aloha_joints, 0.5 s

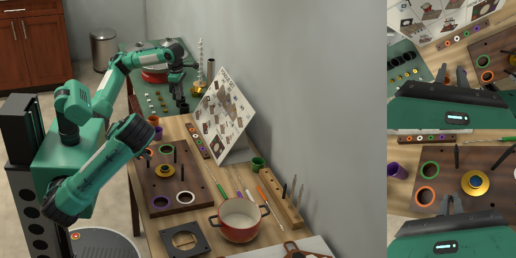R joints 139 -4 -99 130 -99 59 -69, 318 144 88, 51 33 -79, 55 -84 0, 11. L joints 150 77 -116 112 112 -108 21, 435 442 217, 13 -4 -99, -26 -97 0, 26. Torso joints 389. Base. Camera 552 -1348 1309, -2 81 -58, 100 4 2
[2.622, 1.339, -2.028, 1.950, 1.954, -1.886, 0.372, 0.24, 2.420, -0.065, -1.725, 2.273, -1.731, 1.022, -1.210, 0.10, 0.389, 0.000, 0.000, 0.000]

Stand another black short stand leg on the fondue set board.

[2.622, 1.338, -2.028, 1.949, 1.954, -1.885, 0.372, 0.24, 2.415, -0.071, -1.732, 2.276, -1.745, 1.023, -1.199, 0.00, 0.389, 0.000, 0.000, 0.000]
